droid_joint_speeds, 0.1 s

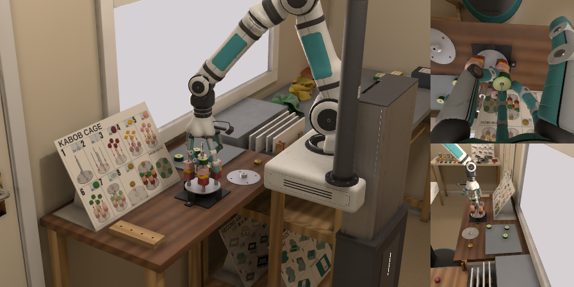R joints -16 12 129 0 40 -23, 441 114 1020, -1 0 -100, 78 63 0, 32, tips 0 -23 147, 104 -34 136, 14 20 147, -15 20 147, -103 -33 138. Torso joints 754. Base. Camera -640 1687 1918, 50 -76 -41, -84 -55 0

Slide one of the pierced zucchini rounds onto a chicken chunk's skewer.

[0.00, 0.04, 0.03, 0.00, -0.07, 0.00, 0.89, 0.000, 0.000, 0.000, 0.000, 0.000, 0.000, 0.000, 0.000, 0.000, 0.000, 0.000, 0.000, 0.000, 0.000, 0.000, 0.000, 0.000, 0.000, 0.00]
